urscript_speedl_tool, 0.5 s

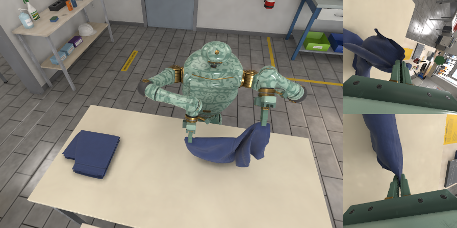R 79 916 620, -5 93 -37, -11 -38 -92, 6. L 391 712 564, -9 72 -69, -9 -69 -72, 3. Base. Camera 1106, -2 75 66, 100 3 0

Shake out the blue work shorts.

speedl(in_tool([-0.024, 0.052, 0.091, 0.04, 0.00, 0.00]), a=5) # right
rq_move(245) # right
speedl(in_tool([-0.021, 0.010, 0.119, 0.10, 0.01, 0.01]), a=5) # left
rq_move(254) # left
set_base([0.000, 0.000, 0.000])
